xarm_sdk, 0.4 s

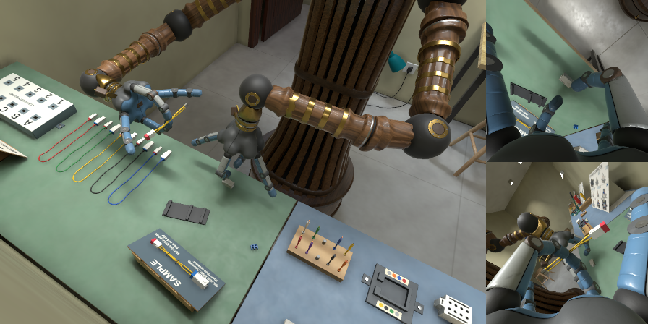R 723 -245 1021, 0 100 0, 0 0 -100, 0, tips 0 -8 163, 137 0 164, 0 9 163, -135 0 166. L 670 -80 858, 18 -10 -98, -98 4 -19, 30, tips 0 25 163, 146 0 158, 0 -25 163, -143 0 160. Base. Camera 1151 198 1577, -57 -29 -77, -51 86 6
right.set_servo_cartesian([723.4, -245.2, 1020.8, -90.1, 0.1, 0.1])
right.set_gripper_position(0)
right.move_thumb(0.0, -8.3, 162.8)
right.move_index(137.5, 0.1, 164.4)
right.move_middle(0.2, 9.0, 162.7)
right.move_ring(-134.6, 0.2, 166.4)
left.set_servo_cartesian([670.5, -79.7, 858.1, -169.2, -5.3, -93.3])
left.set_gripper_position(132)
left.move_thumb(0.0, 24.7, 162.7)
left.move_index(145.8, 0.0, 157.6)
left.move_middle(0.1, -25.1, 162.9)
left.move_ring(-143.4, 0.0, 160.0)
base.move(0.0, 0.0, 0.0)

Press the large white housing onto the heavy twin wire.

right.set_servo_cartesian([723.3, -245.3, 1020.8, -90.1, 0.1, 0.0])
right.move_thumb(0.0, -1.3, 156.7)
right.move_index(130.9, 0.1, 169.1)
right.move_middle(0.2, -1.0, 154.7)
right.move_ring(-131.0, 0.2, 169.0)
left.set_servo_cartesian([672.1, -80.1, 854.2, -170.5, -4.5, -93.2])
left.set_gripper_position(133)
left.move_thumb(0.0, 24.8, 162.7)
left.move_index(145.9, 0.0, 157.5)
left.move_middle(0.1, -25.6, 163.1)
left.move_ring(-146.9, 0.0, 156.4)
